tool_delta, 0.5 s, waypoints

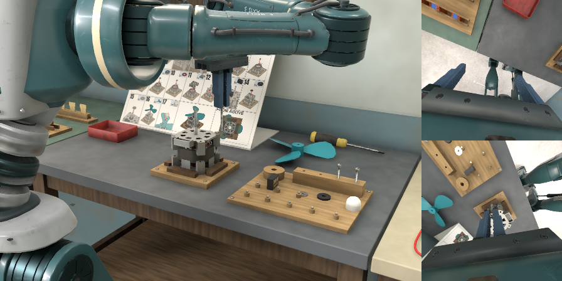R 26 244 991, 1 100 0, -75 1 -66, 8. L -416 190 1143, 0 100 0, 93 0 -35, 110. Base. Camera 435, 0 32 95, 100 -1 0

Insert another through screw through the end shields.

R386542512499499427492 L500500500
